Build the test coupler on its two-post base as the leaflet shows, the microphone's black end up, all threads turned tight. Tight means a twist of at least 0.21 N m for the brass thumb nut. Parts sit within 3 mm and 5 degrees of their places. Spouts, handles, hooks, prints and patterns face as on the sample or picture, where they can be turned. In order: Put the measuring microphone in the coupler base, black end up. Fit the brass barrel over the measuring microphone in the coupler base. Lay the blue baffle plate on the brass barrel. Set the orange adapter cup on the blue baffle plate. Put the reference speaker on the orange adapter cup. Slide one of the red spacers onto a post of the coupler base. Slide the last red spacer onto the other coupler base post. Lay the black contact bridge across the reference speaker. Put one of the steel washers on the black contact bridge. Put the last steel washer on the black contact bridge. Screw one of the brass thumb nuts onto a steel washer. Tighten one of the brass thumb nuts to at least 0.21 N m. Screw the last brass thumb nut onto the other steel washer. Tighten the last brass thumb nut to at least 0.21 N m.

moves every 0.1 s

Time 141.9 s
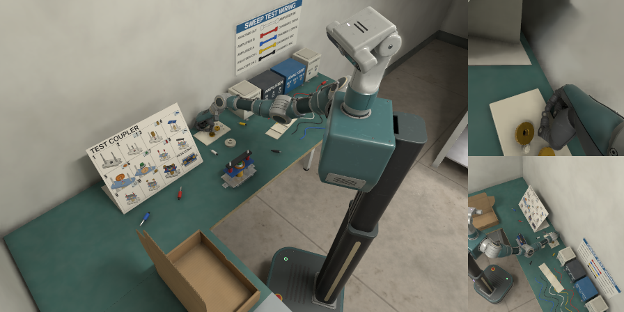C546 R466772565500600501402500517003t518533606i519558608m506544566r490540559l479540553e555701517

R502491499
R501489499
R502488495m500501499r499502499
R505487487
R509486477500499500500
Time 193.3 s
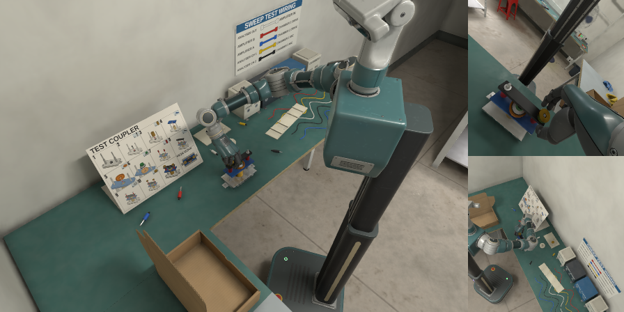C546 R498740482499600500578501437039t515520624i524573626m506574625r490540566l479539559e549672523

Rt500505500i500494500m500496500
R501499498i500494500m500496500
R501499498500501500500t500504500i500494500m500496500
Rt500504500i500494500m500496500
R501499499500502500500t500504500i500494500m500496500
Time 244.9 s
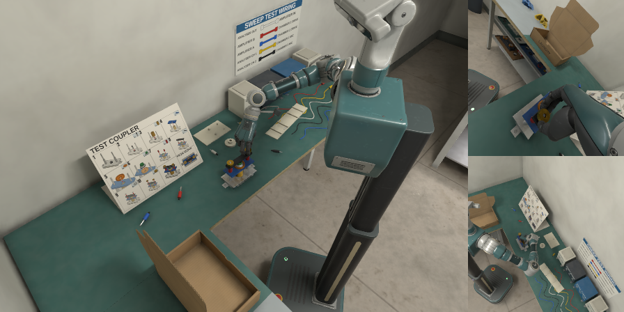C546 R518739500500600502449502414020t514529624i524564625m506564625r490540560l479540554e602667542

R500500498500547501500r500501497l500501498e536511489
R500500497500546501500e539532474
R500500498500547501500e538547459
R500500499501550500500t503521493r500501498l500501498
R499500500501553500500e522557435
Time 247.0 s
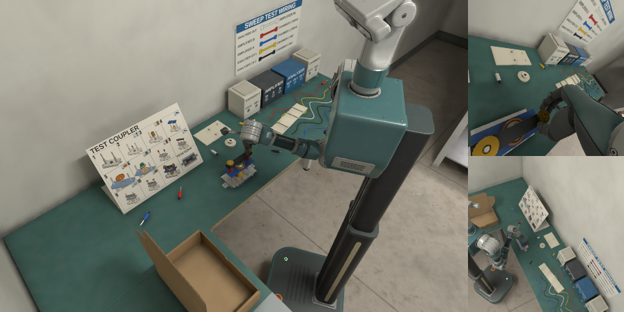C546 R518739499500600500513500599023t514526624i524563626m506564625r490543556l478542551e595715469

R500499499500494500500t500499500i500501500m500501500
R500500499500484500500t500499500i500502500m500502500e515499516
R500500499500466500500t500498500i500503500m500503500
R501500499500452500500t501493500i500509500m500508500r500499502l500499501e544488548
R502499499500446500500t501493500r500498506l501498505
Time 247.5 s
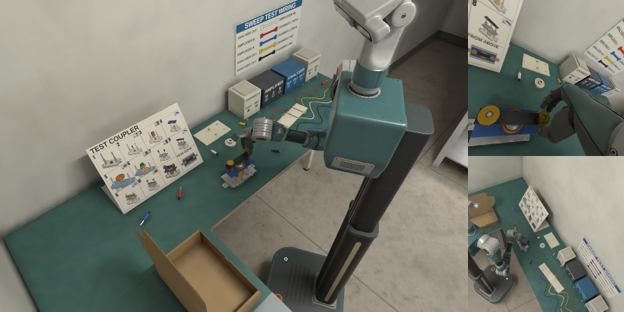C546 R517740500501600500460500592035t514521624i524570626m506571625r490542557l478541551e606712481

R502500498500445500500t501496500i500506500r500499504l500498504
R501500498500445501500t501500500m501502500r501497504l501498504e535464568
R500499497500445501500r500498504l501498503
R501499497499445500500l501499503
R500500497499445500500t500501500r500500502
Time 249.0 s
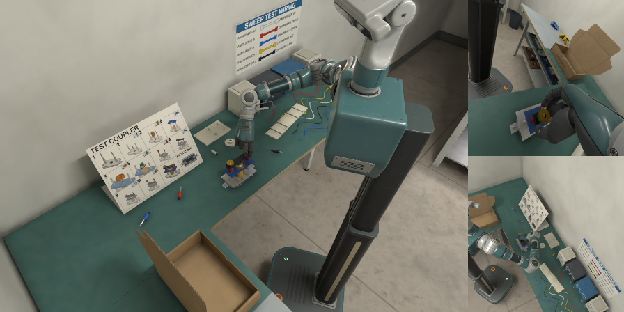C546 R518739500499600501500501400039t515520624i524574626m507574625r490540566l478539560e594671540

R500500499500447500500e455510490
R500499499500453499500
R500499500501462499500
R501499500501478500500
R501500499
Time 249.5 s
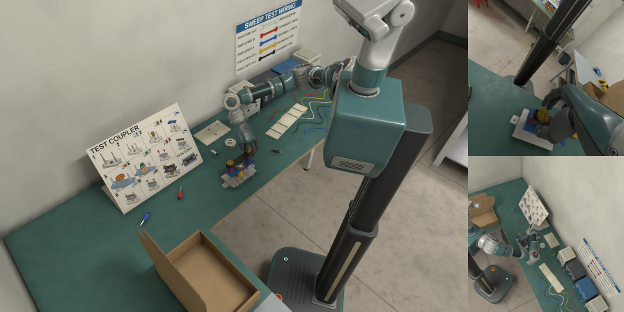C546 R517739499499600500560501420039t515520624i524574626m507574625r490540566l478539560e576675535

R501500499
hold
Rt500504500i500496500m500497500
Rt500505500i500494500m500495500
Rt500505500i500494500m500495500
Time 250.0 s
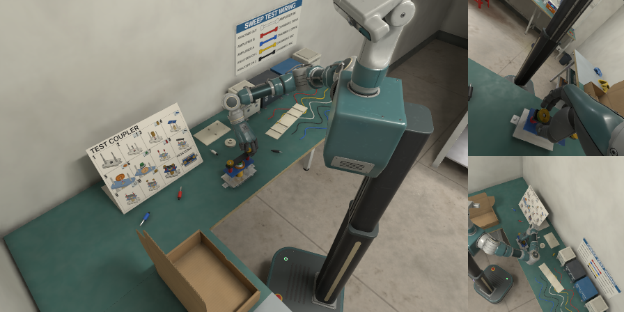C546 R517740500499600501560501420031t515524624i524569626m507570625r490540566l478539560e576675535

Rt500505500i500494500m500495500
Rt500504500i500494500m500495500
R501500498501501500500t500504500i500499500m500495500
R500500498501502500500t499500500i499498500m500499500
R500500499500505500500t500509497i499494498m499497498r500500499l501500499
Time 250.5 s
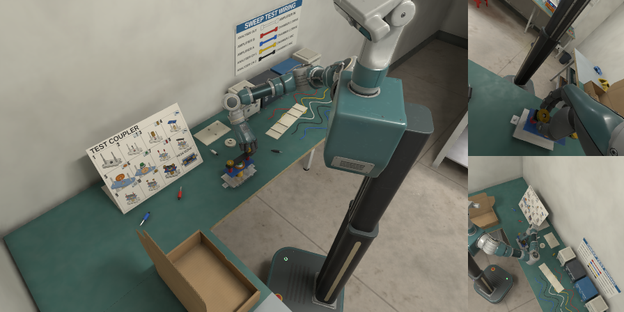C546 R517740499499600501558501419025t515526625i524566626m507566626r490540566l478539559e576675535

R500500499500512500500t501516495i499490497m499494497r500500497l501500497
R501500499500529500500t502516495m500493497
R501500498500545500500t502515496r500500497l501500497
R501499498500553500500r500500497
R501499498500554500500t503516496i497491498m499493498r500500497l500500498
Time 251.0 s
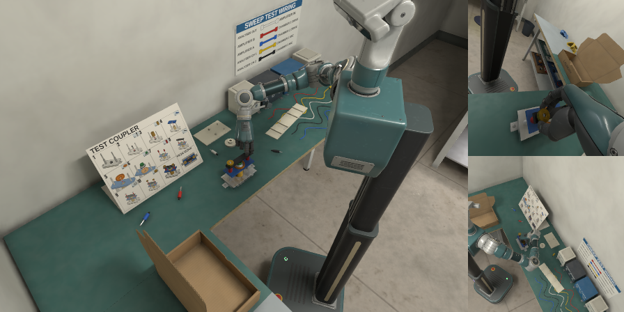C546 R518740500500600501493501400021t514529624i525564625m507565625r490540561l479539555e590673539

R501500498500554501500t504518495i497490497m499492497r500500497l500500498e541480511
R500500498500553501500t504521494i498489497m500491497r500500497l500500498
R500500498500550500500t504522493i498488496l500501498e535492500
R500500498500547500500r500501498l500501498e536512488
R499500497500546501500e539533473
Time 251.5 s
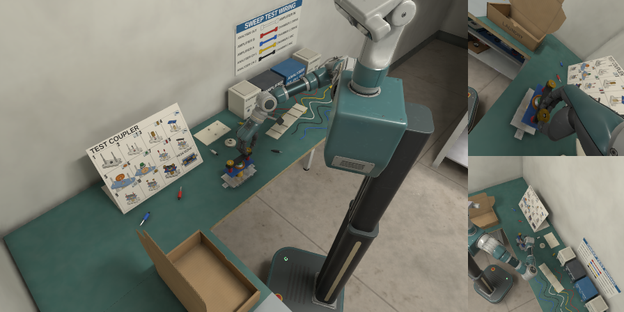C546 R518740499500600501417501444020t514528624i524563625m507565625r490540558l479540552e609669540

R499500498500547501500e538546459
R499500498500550500500t505522493r499501499l500501499
R499500499501553500500e523557436
R499500500501555500500
R499500500501556500500r500502499
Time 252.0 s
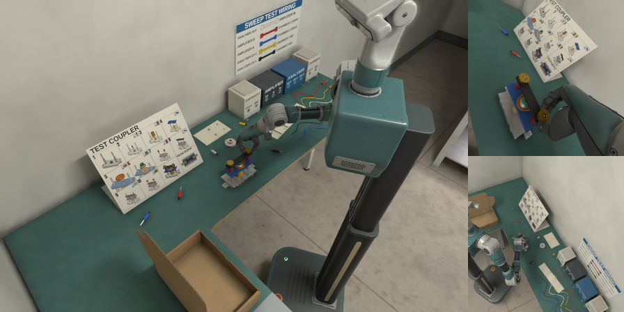C546 R518740499499600499405499532021t514528624i524563625m507564625r490541557l478541551e623696511

R499500500501555500500
R499500500500555499500
R499500500500554499500e461526439
R499500499500554499500m499492497l500501500e455516469
R499499499500551499500e454510480
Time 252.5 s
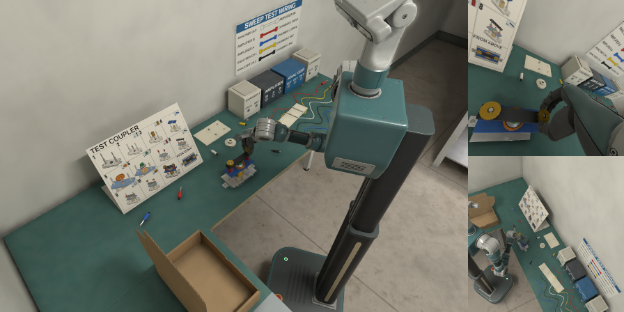C546 R518740499498600500474500597020t514528624i524563625m506564625r490543556l478542551e609713478

R499499499500545499500t505523493
R499499499500532499500
R499499498500515499500
hold
R499499499500500499500
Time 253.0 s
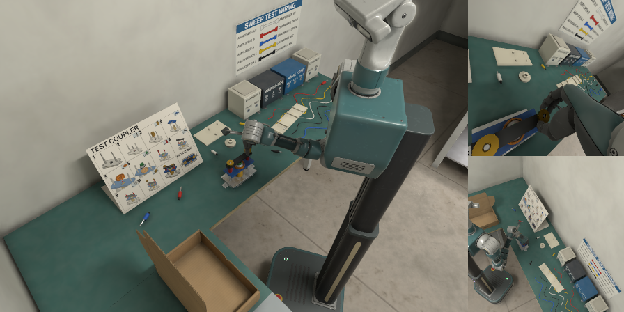C546 R518740499498600500511500599020t515528624i524563625m506564625r490543556l478542551e596715469

hold
Rt502512497i499495499m500496499
Rt500501500i500501500m500500501
R499499499500497499500t500499500m500501500
R499500498500494499500t500499500i500502500m500502500
R499500498500482500500t501500499i500503500m500503499e515498517
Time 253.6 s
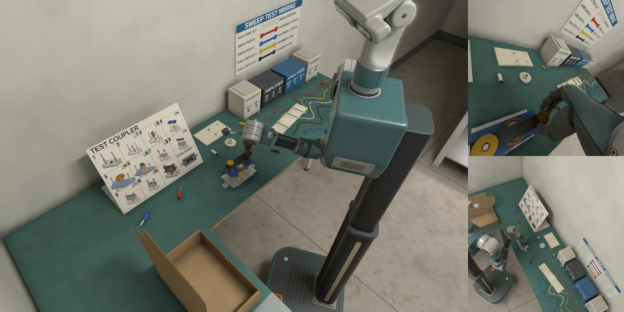C546 R518740500499600500508500600025t514524625i524564625m505565625r490543556l478542551e597714470

R500500498500464500500t501499500i500503500m500503500
R501500498500451500500t501494499i500508500m500508500r500500503l501498502e543487550
R502500498500446500500t500494499i500508500r500499504l500499503
R501500498500445500500t500496500m501505500r500497505l501498505
R500500497500445500500t500499500r500498505l500499503e531462570
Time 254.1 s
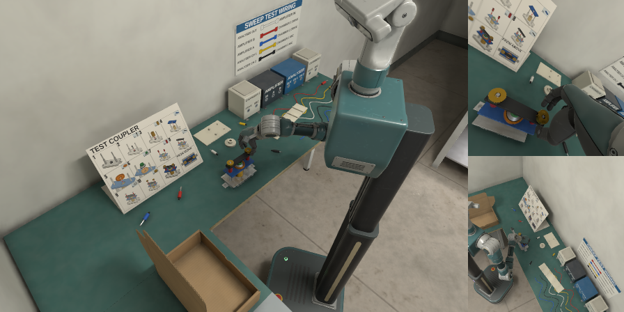C546 R518740500499600500432499574040t515518624i524573625m506574625r490541560l478540554e616706495

R500499496500445500500t500501500r500500504
R501500497500445500500r500501503l500500502
R501500497499445500500r500500502
R500500498499447500500r500500502
R500499499499451500500r500499501l500500502
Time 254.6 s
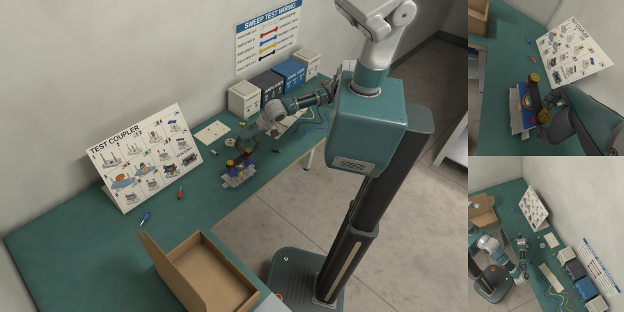C546 R518740499500600501401500484040t515519624i524574625m506574625r490541565l478540557e618679531

R500499500500456500500
R501499501500459500500l501500501
R501500500500458500500
R501499500499456500500l501499501
R500498498499454500500
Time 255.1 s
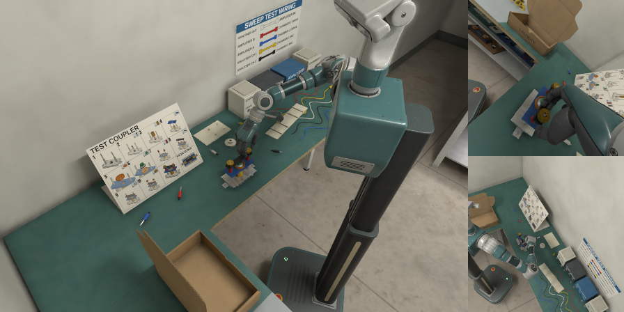C546 R518740500500600502441501419040t515519624i524574625m506574625r490540566l479539559e604668541

R500498498499450500500
R500499498500447500500
R500499499500446500500
R500499499500447499500
R500499499501453499500e459502492
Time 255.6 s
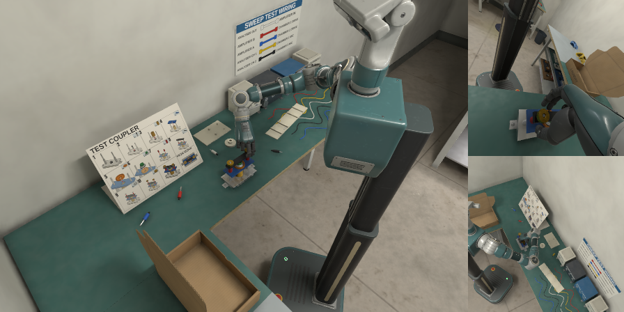C546 R517740499499600500530501405040t515519624i524574625m506574625r490540566l479539560e584676536

R500499499501463500500
R501499500501480500500
hold
hold
hold
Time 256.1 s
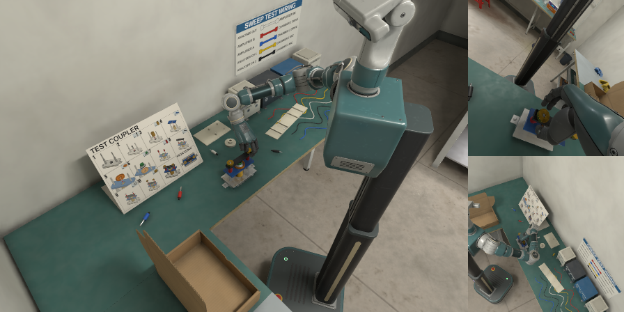C546 R518740499499600501560501420040t515519624i524574625m506574625r490540566l479539560e576676535

Rt500503500i500496500m500497500
Rt500504500i500495500m500496500
R501500499t500504500i500495500m500496500
Rt500503500i500495500m500496500
R501500499500501500500t500503500i500495500m500496500
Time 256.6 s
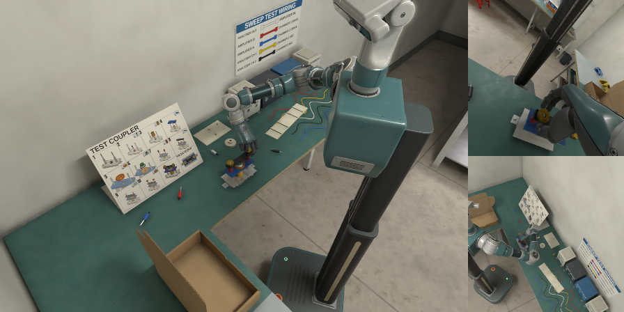C546 R517740499499600501560501420030t515523624i524568625m506569625r490540566l479539560e576676535

R501500499500502500500t500503500i500495500m500496500
R501499499500505500500t500503500i499500500m500496500
R501499499500511500500t500503500m500495500
R501500498500527500500t500503500i500501500m500501500
R501500498500544500500t500503499i500496499m500498499
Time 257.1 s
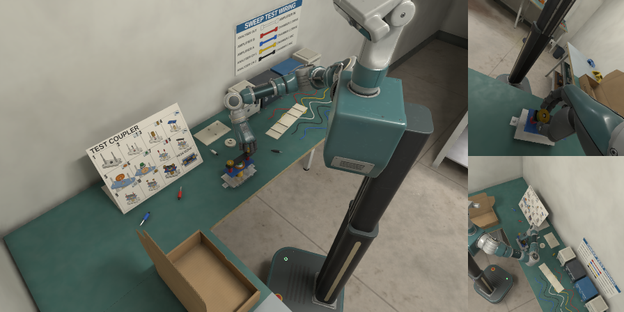C546 R517740499500600501542501409025t515526624i523566626m507566626r490540566l479539560e581675536

R501500499500552500500t501512497i499492498m499494497r500501498l500500498
R502500499500554500500t502520494i499489497m499490496r500500497e543484512
R501500499500555500500t503521494i498489497m499490496r500500497l501500497
R501500499500554500500i498489497r500500497
R501500499500550500500m500490497r500500497l501501497
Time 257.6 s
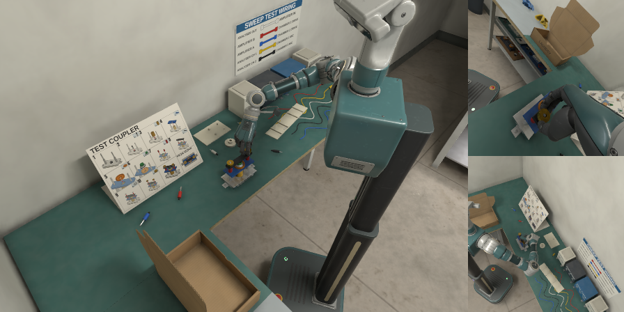C546 R518740500501600501450501414020t514529624i524564625m505564625r490540562l479539557e602668541

R500500498500546501500r500500497e531499496
R500500497500544501500i499488496m500489496r500500497l500500498e535522482
R500500497500545501500t503520493m500490496r500501497l500500498e538541467
R500500498501548500500e534550455
R500500499501551500500t504521493i498490497m500491496r500501498l500501498
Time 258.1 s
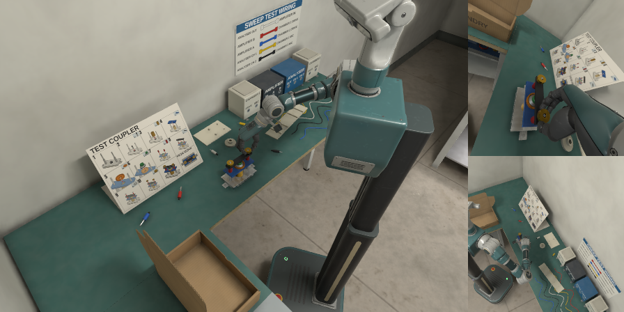C546 R518740499500600500402500479020t514528624i524563625m506564625r490541558l479540553e618680529

R500499499501554500500
R500499500501555500500
R500499500501555500500r499501499l500501499
R499499499501555500500
R499499499501555500500
